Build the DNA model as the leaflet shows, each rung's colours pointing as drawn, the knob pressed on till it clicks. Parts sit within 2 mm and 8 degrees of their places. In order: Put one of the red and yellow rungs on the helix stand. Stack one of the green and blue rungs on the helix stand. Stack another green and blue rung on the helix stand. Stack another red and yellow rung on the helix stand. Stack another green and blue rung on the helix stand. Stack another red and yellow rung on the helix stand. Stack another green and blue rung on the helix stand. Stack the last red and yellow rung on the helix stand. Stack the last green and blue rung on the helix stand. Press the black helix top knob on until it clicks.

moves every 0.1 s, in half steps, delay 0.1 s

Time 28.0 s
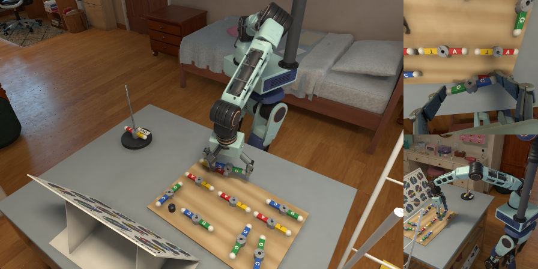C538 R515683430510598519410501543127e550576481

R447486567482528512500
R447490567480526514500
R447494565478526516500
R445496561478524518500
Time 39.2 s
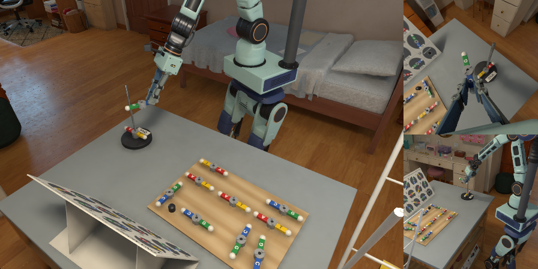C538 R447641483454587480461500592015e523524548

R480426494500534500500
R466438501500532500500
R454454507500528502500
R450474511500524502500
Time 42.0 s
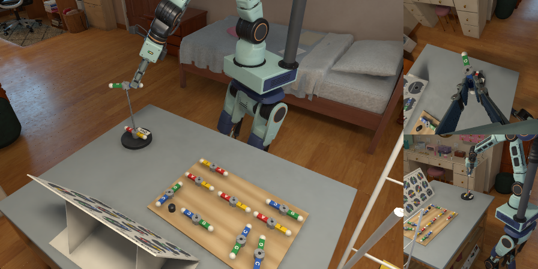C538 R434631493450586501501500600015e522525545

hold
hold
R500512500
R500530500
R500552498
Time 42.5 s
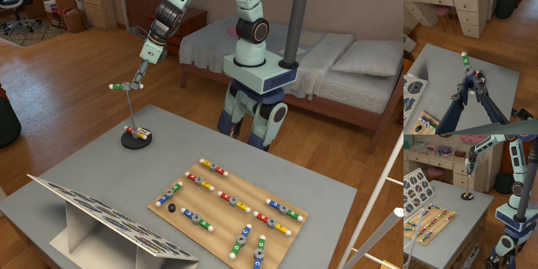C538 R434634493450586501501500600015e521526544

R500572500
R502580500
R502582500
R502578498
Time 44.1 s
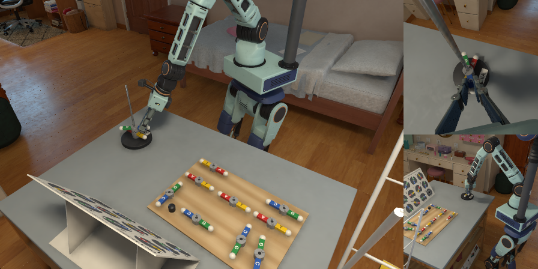C538 R433682493450586501501500600015e509546514

hold
hold
R502500498500500498511
hold
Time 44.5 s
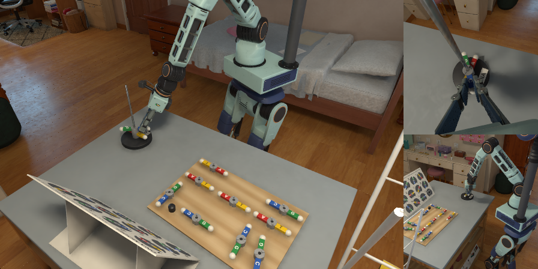C538 R433683493450586501501500600015e510547512

hold
hold
R500496502
R504480500
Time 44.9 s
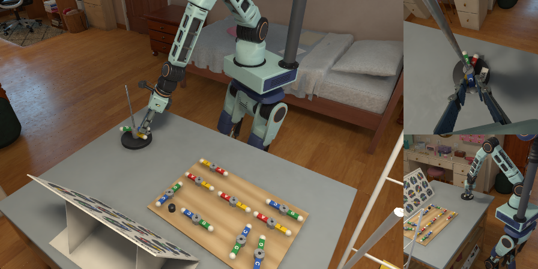C538 R434683493450587501501500600026e509547513

R510462498
R524452486498498500500
R537454469498494502500
R553468447500492502500
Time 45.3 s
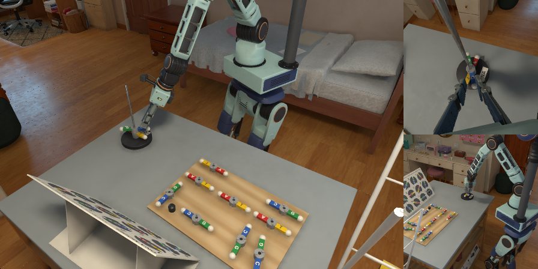C538 R437674491450587499500501600026e511541519

R563484431502490500500
R567494425502488500500
R566498423500486500500
R568502421500484502500
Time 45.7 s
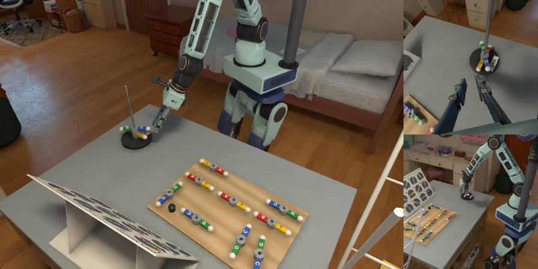C538 R451670476449586496492500600026e518538518

R568504421500482502500
R568506423500478500500
R566506423498476500500
R566504421498474500500
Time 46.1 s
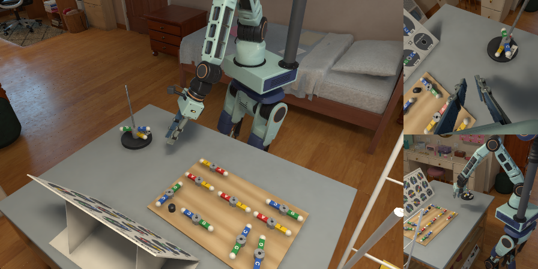C538 R467671459450586488477500597026e524539513

R568504421500472500500
R566504423500472502500
R568506421498470500500
R566504423498470500500
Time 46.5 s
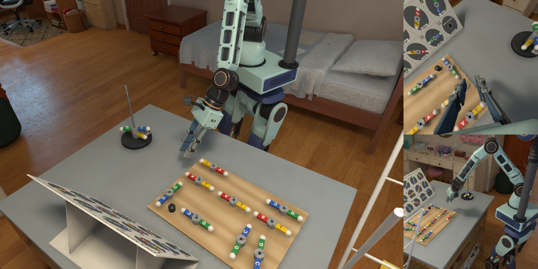C538 R482672442452585478457499590026e528542508

R568506423498470500500e522516476
R566504423498472500500
R568504423500474502500
R568504421500474502500
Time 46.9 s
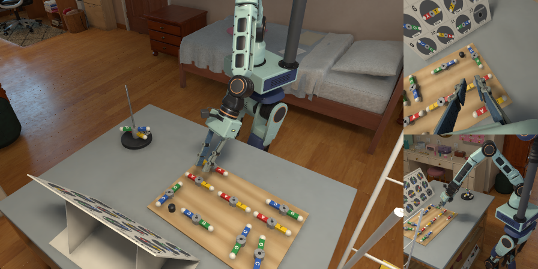C538 R497673425458585468439500579026e532545503

R566506421498476500500
R566504421498478500500
R566506423498480500500
R564508423498482500500
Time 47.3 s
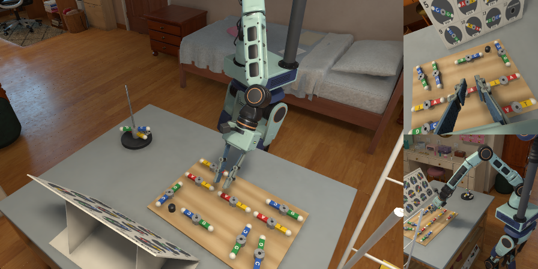C538 R512674407464585461426499567026e533552497

R560512423498484500500
R555514429496488500500
R545516437496490500500
R535518445498492502500
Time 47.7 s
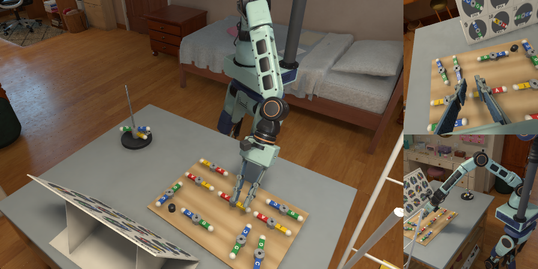C538 R525677391468584457419500559026e535561490

R521522456498494502500
R511524466498494500500
R502520476
R498510488
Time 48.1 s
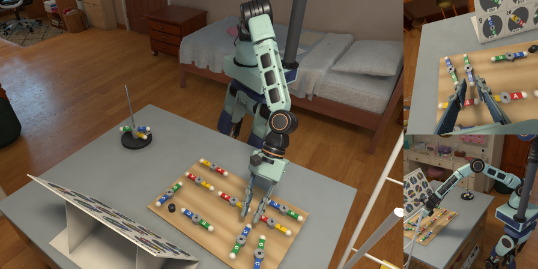C538 R529682382470584455417499556026e537571484

hold
hold
hold
R498516498
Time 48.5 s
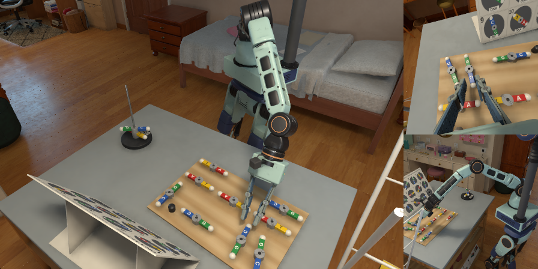C538 R529683382470584455417500555026e537573483

R498530496500498500500
R494534492
R492528488
R492522486
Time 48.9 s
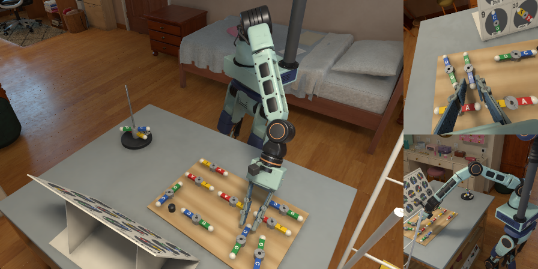C538 R528689380470584455416500555026e537577482

R494520490
R494516492
R496510494
R498504496
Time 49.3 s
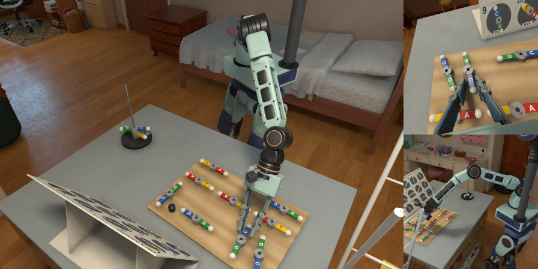C538 R527693378470584455416500555026e536582480

hold
hold
R500502500500500500474
hold
R500500500
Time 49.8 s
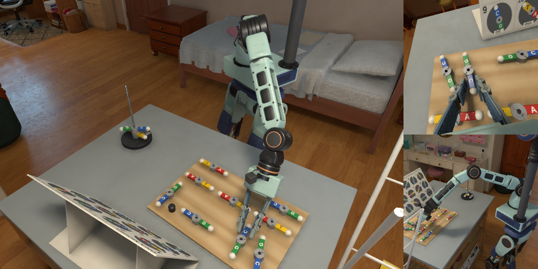C538 R526693378470584455416500555023e536583480

hold
hold
hold
R500496500
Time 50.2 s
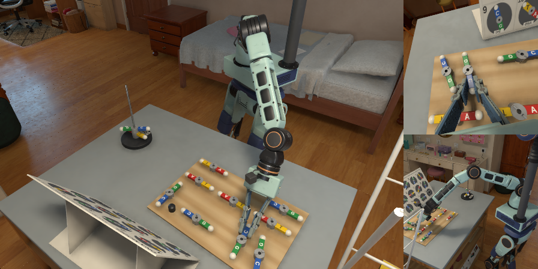C538 R526693378470584455416500555015e536583480

R500480500
R498458502
R490438506e494454518
R476426512
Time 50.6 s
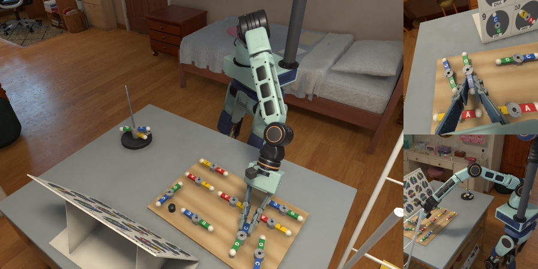C538 R526687378470584454416500555015e535579481

R452428523
R429436533
R417444540
R411450542
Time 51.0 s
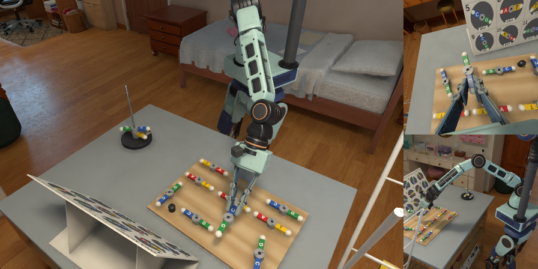C538 R514672384470584454416500554015e529567488

R411456544
R407460544
R407462546500502500500
R409462548
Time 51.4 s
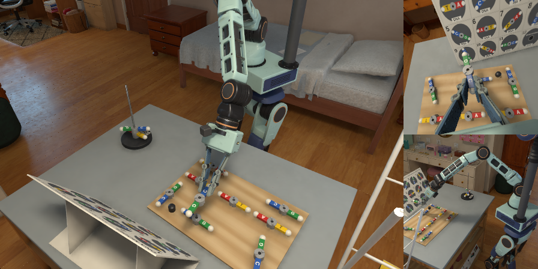C538 R492661394470584454416500555015e515555501

R415462552
R417464558
R421462564500502500500
R425460572502506500500
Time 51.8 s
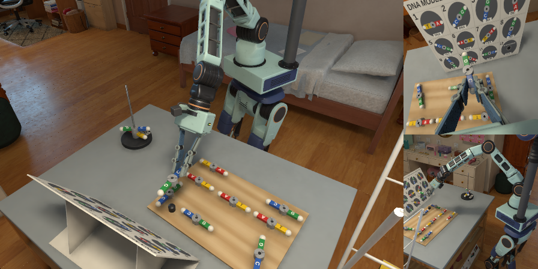C538 R475654405470584454417500555015e508551510

R433460575502508500500
R440462579500508498500
R446462585500510498500
R452462589502512500500
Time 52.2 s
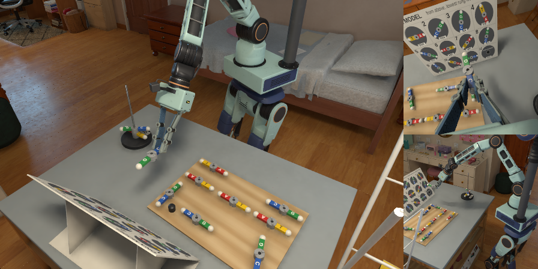C538 R459643424467584456420501560015e503540528

R460462593502514500500
R464462595500516500500
R470464597500516500500
R474464599502516500500
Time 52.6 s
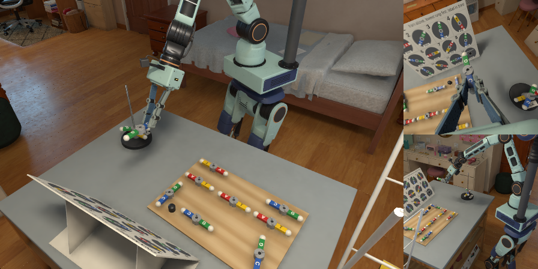C538 R452636442463583459426501568015e506534539

R474466601502518498500
R474468601502516498500
R472470601502514500500
R470472599500512500500
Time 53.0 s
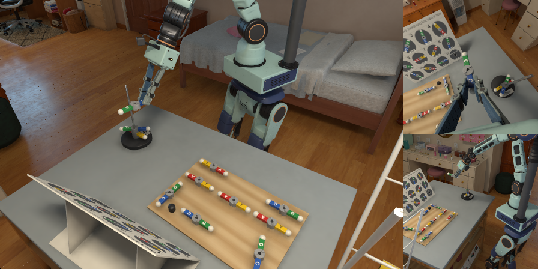C538 R446629464459584464435500576015e515526552

R468478593500510500500
R468486583500508500500e519492540
R469494569502506500500e501500540
R471498557502504500500e491504538
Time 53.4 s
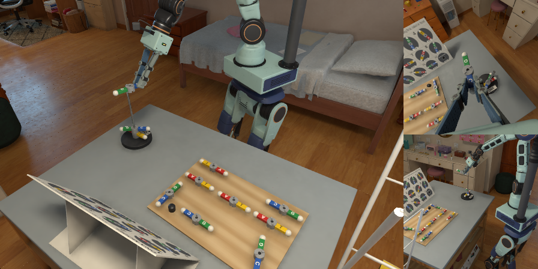C538 R438625485456584467441500580015e522523564

R477502544e487504532
R483504532500502500500e488504524
R490502516
R496502504
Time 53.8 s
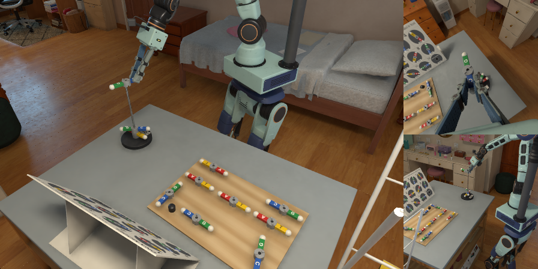C538 R434625492456584468442500581015e520524569

hold
hold
R496500510
R492502522e496504518
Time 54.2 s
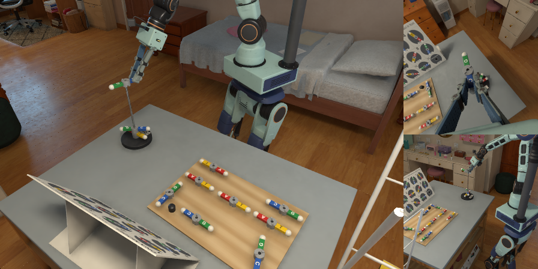C538 R434625493456584468442500581015e519524569

R491502526e492504524
R490504524e492504522
R494506516e492504516
R498506508e492504512
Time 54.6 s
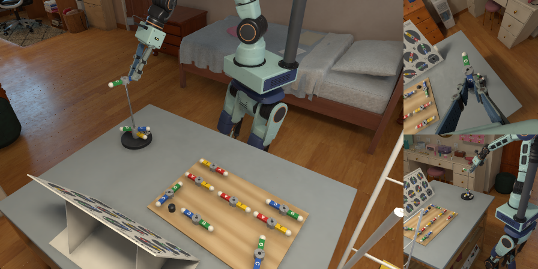C538 R432626498455584468442500581015e518525574

R500508504
R500512502
R500514500
R500516500
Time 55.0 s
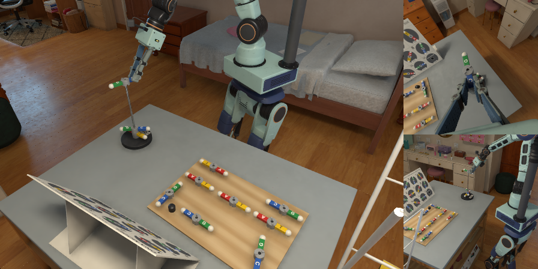C538 R432628499455584468442500581015e517525575

R500516498
R500514500
R500508500
hold
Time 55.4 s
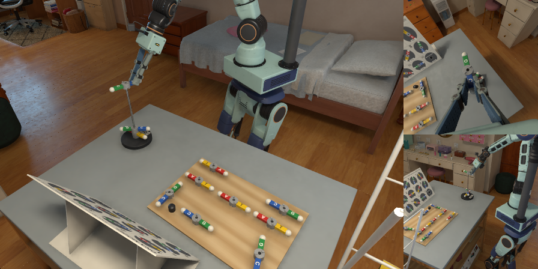C538 R432631499455584468442500581015e515526574

hold
R502520500
R502544500
R502568500
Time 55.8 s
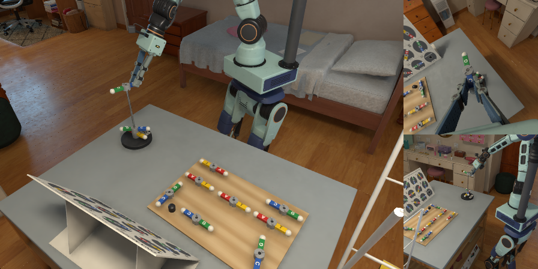C538 R432634499455583468442500581015e514526573

R502578500
R502576500
R502570500
R504558500500498498500
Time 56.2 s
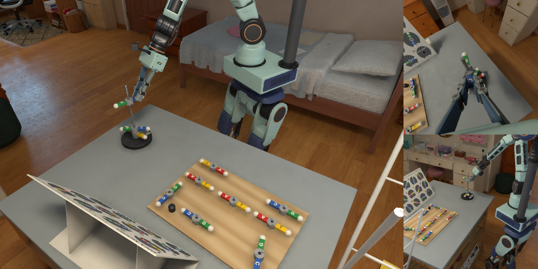C538 R431651499455583468442500582015e508528563

R504544500
R504536500e510510422
R504532498e513512426
R504538498
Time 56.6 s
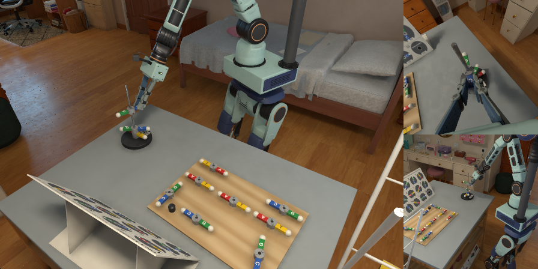C538 R431660499456584467442501581015e508530547

R502546498
R502548498
R502544498502500502500
R502538500
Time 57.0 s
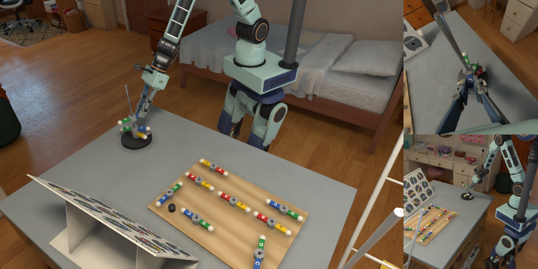C538 R432670499456584468442501581015e507535534

R500532500
R500526498
R500520498
R502512500
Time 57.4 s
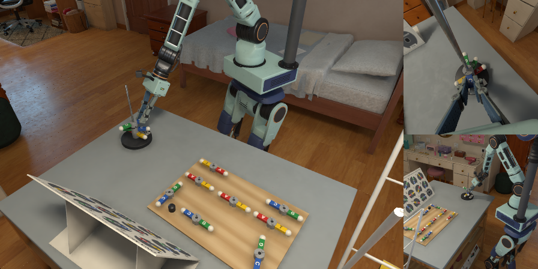C538 R432677499456584469442500582015e505541526

hold
hold
R500504500
R500506500
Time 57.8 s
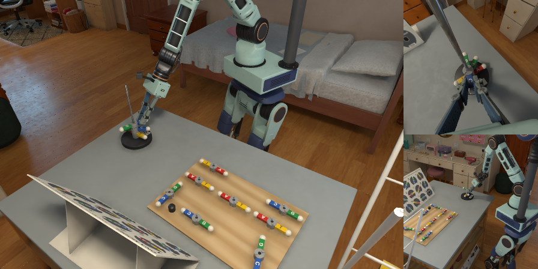C538 R432678499455584469442500582015e505542524

hold
hold
R500502500500498500511
hold
